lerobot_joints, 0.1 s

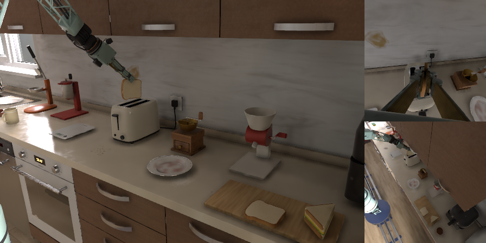R joints -22 30 100 113 -28 -85, 962 229 339, 69 -18 -70, -27 -96 -3, 6. Torso joints 171. Base. Camera -175 -943 636, 76 56 -32, 59 -81 -2
{"j1.pos": -22.5, "j2.pos": 29.9, "j3.pos": 99.5, "j4.pos": 112.6, "j5.pos": -27.6, "j6.pos": -85.4, "grip.pos": 4, "t1.pos": 171.4, "forward.pos": 0.0, "left.pos": 0.0, "turn_left.pos": 0.0}

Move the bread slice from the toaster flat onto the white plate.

{"j1.pos": -23.0, "j2.pos": 29.5, "j3.pos": 100.7, "j4.pos": 113.1, "j5.pos": -34.8, "j6.pos": -78.1, "grip.pos": 4, "t1.pos": 171.4, "forward.pos": 0.0, "left.pos": 0.1, "turn_left.pos": 0.0}
